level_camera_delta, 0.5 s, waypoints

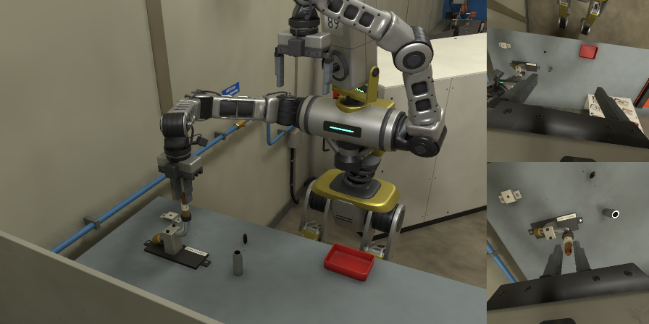R -186 603 971, 0 100 0, 88 0 -48, 22. L 128 304 970, 0 100 0, 82 0 -57, 110. Base. Camera 821, -2 46 89, 100 4 0

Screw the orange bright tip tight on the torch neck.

R500500500500500500478 L500500500
